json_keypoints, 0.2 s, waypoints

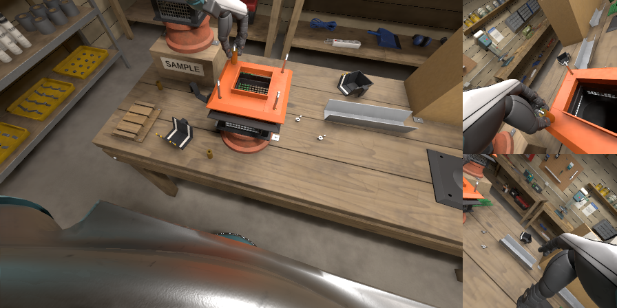R 442 -379 322, 10 1 -99, 99 9 10, 95, tips 15 -8 124, 24 101 126, 7 102 125. L 599 136 241, 3 -4 -100, -87 49 -5, 8, tips 15 -34 124, 25 -58 127, 7 -55 125. Base. Camera 168 18 514, 45 13 -88, 27 -96 0
{"right": {"points": [430.0, -380.4, 440.9, 385.0, -384.6, 315.8, 498.8, -374.3, 327.3], "thumb": [14.7, -8.3, 123.8], "index": [24.2, 101.1, 125.8], "middle": [6.8, 102.0, 125.0]}, "left": {"points": [595.9, 141.2, 360.4, 587.2, 142.7, 239.9, 611.4, 129.0, 241.2], "thumb": [14.7, -33.8, 124.5], "index": [25.3, -58.0, 126.8], "middle": [6.5, -55.3, 124.8]}, "base": [0.0, 0.0, 0.000]}

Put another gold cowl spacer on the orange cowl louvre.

{"right": {"points": [429.6, -380.4, 441.1, 385.1, -384.5, 316.0, 498.1, -374.3, 327.4], "thumb": [14.7, -8.6, 124.8], "index": [24.3, 102.5, 125.7], "middle": [6.8, 102.2, 125.0]}, "left": {"points": [596.1, 141.3, 355.9, 590.7, 140.9, 235.6, 608.1, 131.0, 236.5], "thumb": [18.1, -45.0, 121.4], "index": [22.1, -46.2, 122.7], "middle": [6.5, -56.3, 124.8]}, "base": [0.0, 0.5, 0.000]}
